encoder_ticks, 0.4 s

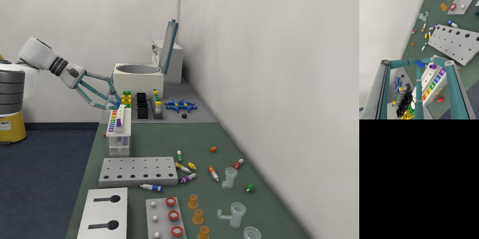R joints 72 47 -82 85 25 -100 -69, 710 -521 232, 29 -76 -58, -12 57 -81, 14, tips 0 -12 197, 13 6 199, -12 7 199. Torso joints 401. Base. Camera -43 -864 541, 91 13 -40, 17 -98 8
2867,2580,1116,3019,2334,908,1264,14,0,-12,197,13,6,199,-12,7,199,401,0,0,2048

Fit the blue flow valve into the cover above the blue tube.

2817,2418,953,2761,2099,939,1354,0,0,-3,194,-5,-2,191,6,-1,192,401,0,0,2048
